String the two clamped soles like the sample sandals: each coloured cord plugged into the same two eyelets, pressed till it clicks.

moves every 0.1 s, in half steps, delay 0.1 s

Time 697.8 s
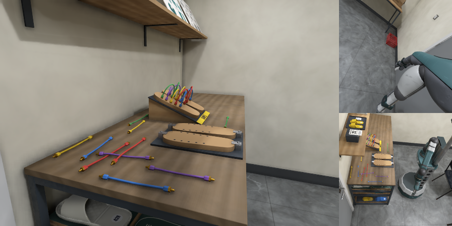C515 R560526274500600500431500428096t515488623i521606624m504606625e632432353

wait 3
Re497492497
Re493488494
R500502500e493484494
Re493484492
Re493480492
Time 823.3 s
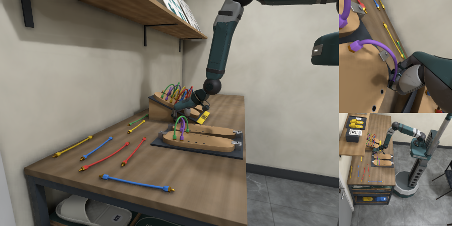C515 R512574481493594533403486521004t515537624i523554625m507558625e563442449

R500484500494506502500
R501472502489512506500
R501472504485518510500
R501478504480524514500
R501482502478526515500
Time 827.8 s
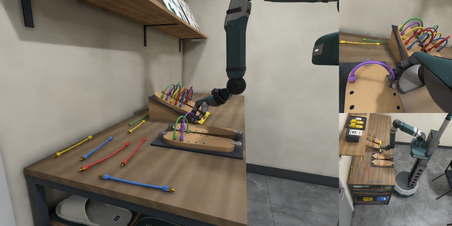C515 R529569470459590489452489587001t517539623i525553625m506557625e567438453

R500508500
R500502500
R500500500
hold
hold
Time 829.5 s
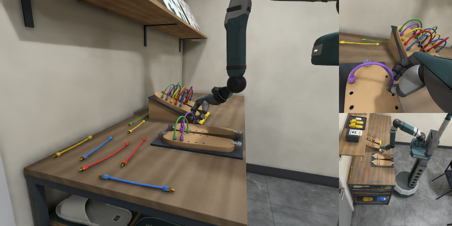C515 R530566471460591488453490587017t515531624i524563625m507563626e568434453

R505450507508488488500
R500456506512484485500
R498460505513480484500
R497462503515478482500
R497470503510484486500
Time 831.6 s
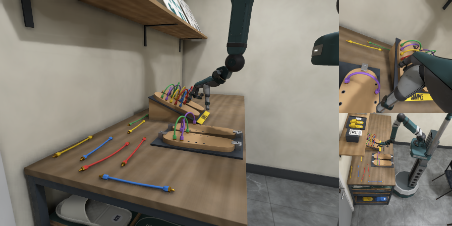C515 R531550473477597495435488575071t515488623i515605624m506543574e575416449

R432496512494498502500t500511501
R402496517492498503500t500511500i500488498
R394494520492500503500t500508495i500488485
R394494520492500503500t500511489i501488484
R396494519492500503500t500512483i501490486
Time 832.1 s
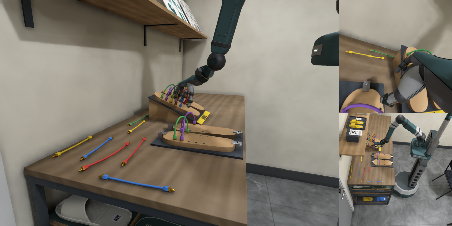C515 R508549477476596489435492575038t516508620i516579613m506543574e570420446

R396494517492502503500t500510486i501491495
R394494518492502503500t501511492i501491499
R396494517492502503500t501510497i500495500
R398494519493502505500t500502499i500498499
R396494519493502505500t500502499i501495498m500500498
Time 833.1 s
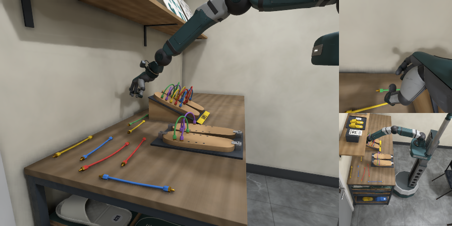C515 R454547486472593478438501579016t517524606i517567607m506543574e558456443

R492498503t501501500i500501500m500501500
Rm500500501
Rm500500501
hold
hold
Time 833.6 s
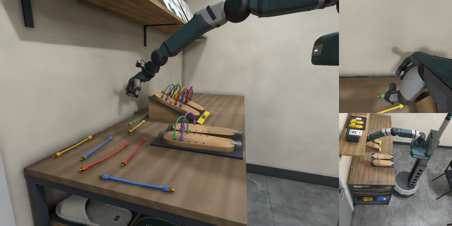C515 R453546487471593478439500579015t518526606i517568607m506544575e558457443

R500508500e500508500
R500522500e500524500
R500538500e500538500
R500548500e500548500
R500556500e500556500
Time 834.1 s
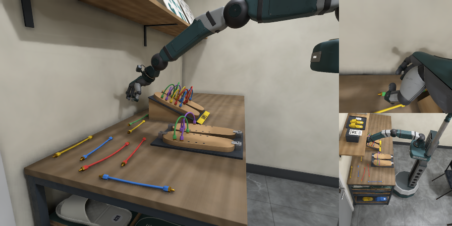C515 R453552487471593478439500579015t518526606i517568607m506544575e558462443

R500554500e500554500
R500546500e500548500
R500542500e500544500
R500544500e500544500
R500544500e500544500
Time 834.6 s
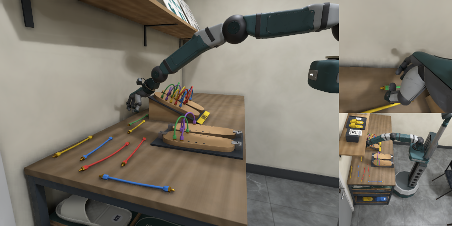C515 R453567487471593478439500579015t518526606i517568607m506544575e558478443

R500538500e500538500
R500528500e502530499
hold
hold
hold
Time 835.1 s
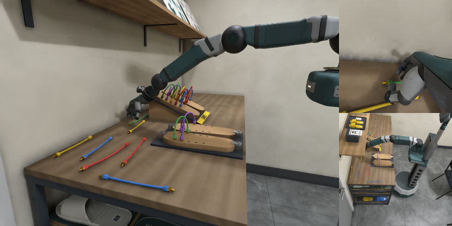C515 R453573487471593478439500579015t518526606i517568607m506544575e558484443

hold
hold
R491526499501500502500
R482548498500502504500
R487550499
R494534500
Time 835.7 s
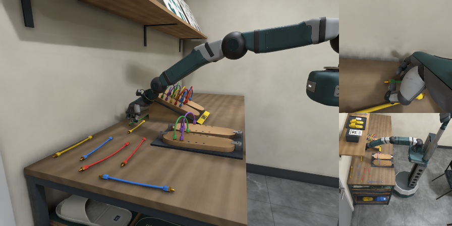C515 R450579486470593477439499579015t518526606i517568607m506544575e558496442

R500516500
hold
hold
Rt499500501
Rt500505501i500496501
hold
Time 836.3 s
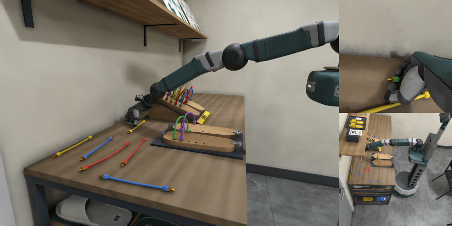C515 R450582486469592477439499579015t518526606i517568607m506544575e559499442

Ri500495500
R501504502i501495500
Ri501495500
Rt500502500i501495500
Rt499503500i500495500
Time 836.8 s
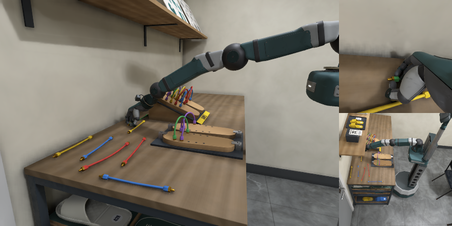C515 R450582486469592477439499579007t518530607i518562608m506543574e559499442

Rt499500500i500499500
Rt499501499i500498498m500500499
Rt500503498i501496497m500500497
Rt500505498i501495497
Rm500500497
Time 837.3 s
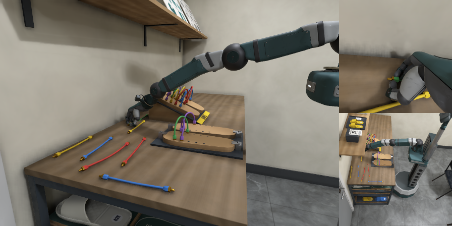C515 R450582486469592478439499579004t518532606i519558607m506544573e559499442

Rt500505498i501495498m500500497
Rm500500497
Ri501494498m500500497
R500500500t499504498m500500497
R500492500e500494500
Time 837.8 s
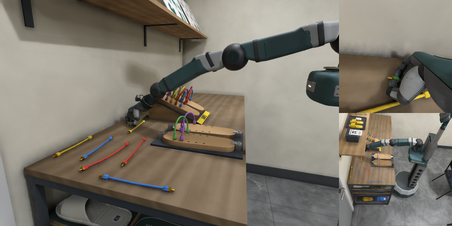C515 R450582486469592478439499579002t519533606i519558607m506544569e559499442

R500478500t499503498i500495498m500500497e500480500
R500460500t500501499i500498500m500500497e500462500
R500448500m500501498e498446501
R500444500m500501500e496438501
R500452500t499502499i500497499m500500502e498446501
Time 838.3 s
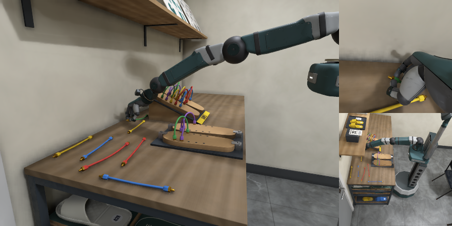C515 R450573486469592478439499579002t519534606i519557608m506544564e559488442

R500460500e500460500
R502464499e500464500
R500464500e502468499
R500474500e504482499
Re502496499
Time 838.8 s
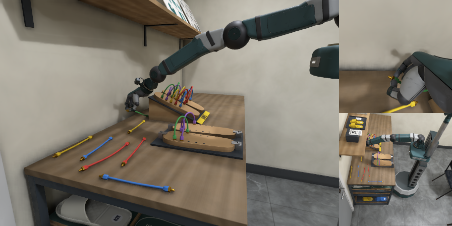C515 R450562486469592478439499579001t518534606i518557608m506544566e559479442

hold
hold
hold
hold
R509468495
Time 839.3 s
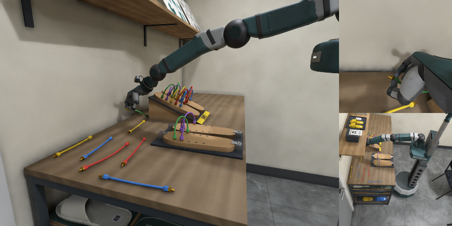C515 R450562486469592477439499579001t518534606i518557608m506544566e559479442

R519436489
R528414483t500502499i501496498
R531412480500498500500
R531406480
R534406477501498497500t500503499i501495498m500500499
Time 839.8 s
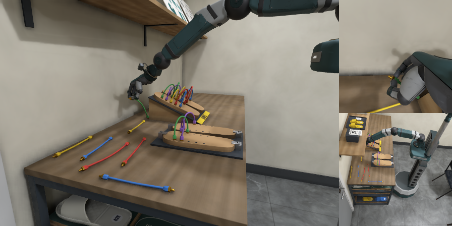C515 R456544483468592478439498579001t518534606i519557608m506544566e559445441

R547416472503494497500m500501498
R566434465506490493500t501504498i501495497
R583456459510486492500i501494496m500501498
R592476455512484491500t500505498
R598486455514482491500
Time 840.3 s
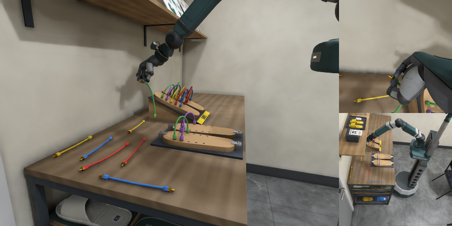C515 R470527476472594481434496575001t519534606i519556608m506545564e567423438

R598486455514480491500m500500499
R595472456511482490500
R587452459508486488500
R580434464504490488500
R573422467500494489500
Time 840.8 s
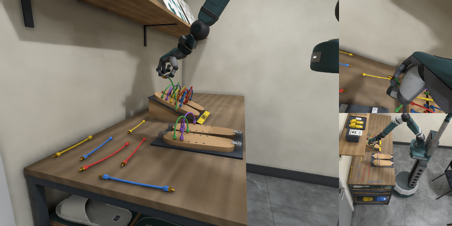C515 R496520464482598488423494564001t519534606i519556608m506545563e580403431

R573426467498498488500
R584444462494498485500
R594466459494498483500
R600484459494498483500
R602496458493498481500
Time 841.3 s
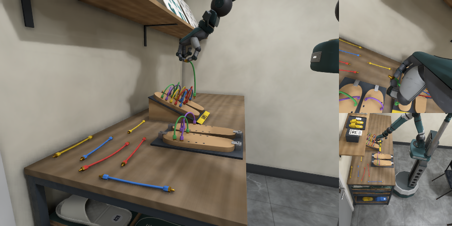C515 R521504453494599485421504561001t519534606i519556608m506545563e604385420

R602502458493498481500
R596516460493498481500
R587538464494498483500
R568550471494498485500
R548552480496498489500t500504498i501495497
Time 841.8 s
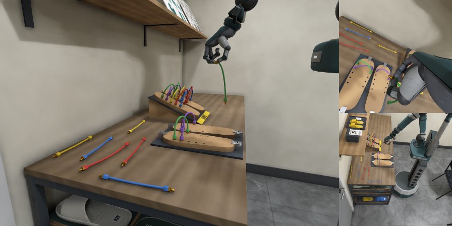C515 R547509442508598480422519560001t519534606i519556608m506545563e613381416

R532552484497500492500t500502499i500497498
R523554481496500495500m500500502
R509554471496500500500m500499503
R491554463496500506500
R474556458497500510500m500499502
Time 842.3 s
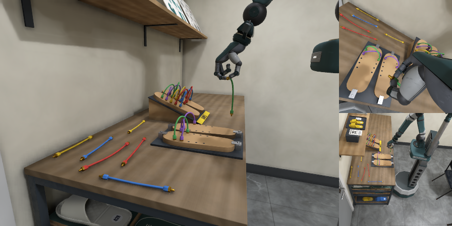C515 R553523436512596477423524559001t519534606i518556608m506544565e602386420

R464554454497502514500
R456556450494502519500
R450556446494502524500t500503499i501496498m500501499
R447556443494502524500t500504498i501495497m500501498
R447558443492502524500
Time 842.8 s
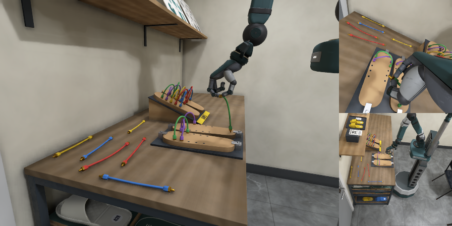C515 R542538423497596473420514559001t519534606i519556608m506544565e580399419

R448564447491502522500t500505498i501494497m500501498
R452570452491502521500
R457574458492502518500t500506498i501493497
R463578463493500515500
R467580468494500513500
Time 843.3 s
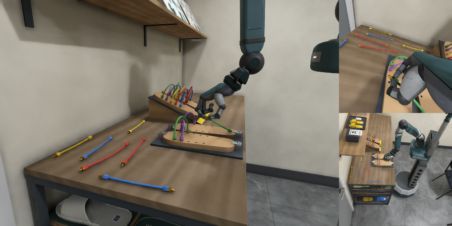C515 R530554412481592467419505559001t519534607i518556608m506545563e563417415

R471580473493500511500
R475572479495500508500
R483562483496500506500
R492542490498500505500
R497518497t500505498i501495497
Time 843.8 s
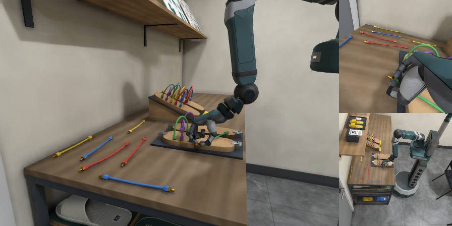C515 R522575404473588462419501559001t519534607i519556609m506545563e552443411

R500504500t500503498i501496497
Ri501497498m500499501
Rm500499502
Rm500499503
Rt499502499i500497499m500500502
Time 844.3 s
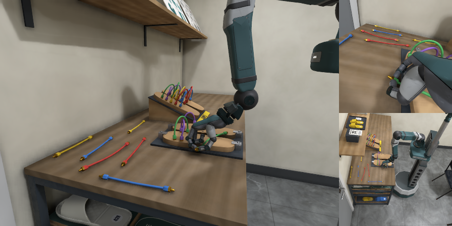C515 R522576404473588462419500559001t519534607i519556608m506545564e552444411

Rt500501500i500499500m500500499
Rt500499500i500501500
Rt500497500i500503500
Rt500495499i500505499
Rt499492500i499510499m500500504
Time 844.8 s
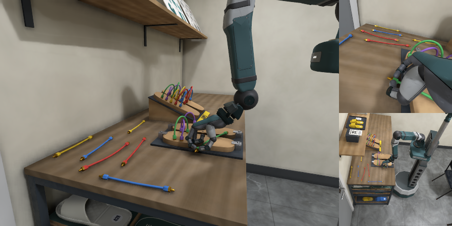C515 R522576404473588462419500559004t519532607i519558609m506544564e552444411

Rt499496500m500500506
Rm500499507
R500498500t499501500m500500506
R500490500m500500504
R502478499
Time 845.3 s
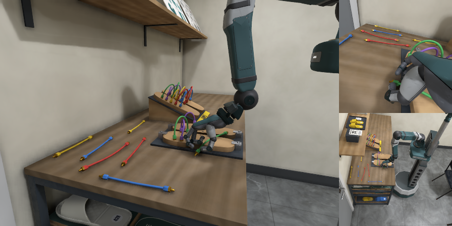C515 R522576404473588462419500559013t518527607i518567608m506544572e552443411

R507472495m500500501
R514474491500498500500m500500501
R510482492
hold
hold
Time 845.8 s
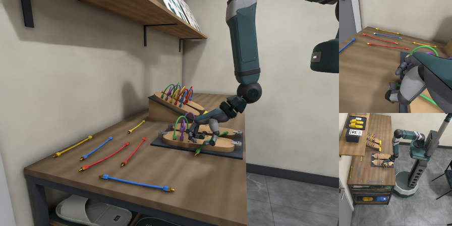C515 R524570403473588461418500558013t517527607i518567608m506544574e553438410

hold
Rt500500501i499501502
Rt501495508i499507510m499500510
Rt501481516i501522517m498511532
Rt499469516i504532514m499540547
Rt500469509i506529506m500555539
Rt498478501i506516500m502550519
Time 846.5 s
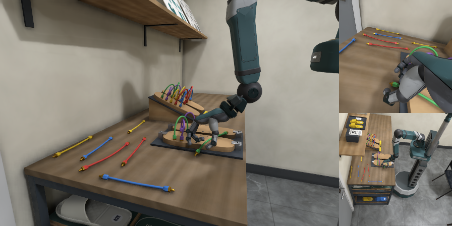C515 R524570403473588461418500558046t518510622i518589625m505554606e553438410

Rt498489498i504506499m502529503
Rm501513500
hold
Rm500502500
R503496501501498504500t500515501i500490501m500488500
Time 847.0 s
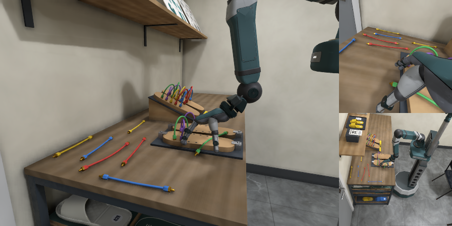C515 R524570403473588461418500558096t516488623i524606624m506606626e553438410

R505486507507496512500t500517502i500488501
R509480512511494519500i500487501m500489500
R509478512513492523500t500511500i500489500m500489500
R509478512515494522500t500510500i500489500m500488500
R507478512515494522500t500511500i500490500m500488500
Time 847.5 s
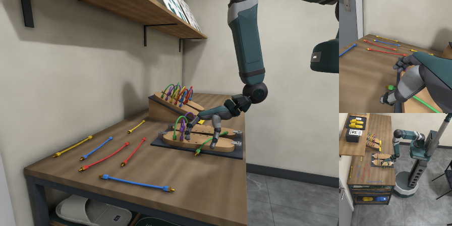C515 R525567405464587466417486554071t516505625i524590626m506592626e553440411

R506482511511496519500t500499500i500500499m500497500
R504492505506498511500t500504499i500499499m500498499
Rt500501500i500497500m500496500
Rt500503500i500495501m500495500
Ri500499500m500499500
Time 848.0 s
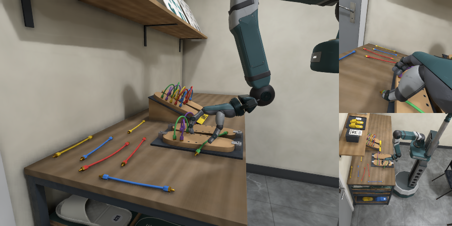C515 R526563407454584472418471549052t516514625i524581625m506580625e552443413

Rt500509499i499496500m500497499
Rt499502500i500497500m500499500
Rt500505500i500496500m500496500
Rt500498500i500499500m500500501
Rt500498500
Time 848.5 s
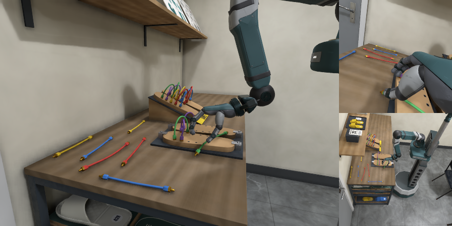C515 R525563407454584472418472549044t515518624i524577626m506577626e552443412

Rm500501500
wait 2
R501524502503498509500t500511500i500489500m500489500
R503546503506498517500t500504500i500498500m500498500
R503552501506498515500t501510498i500495499m500495499
R499546498503498509500t500504500i500495500m500494500
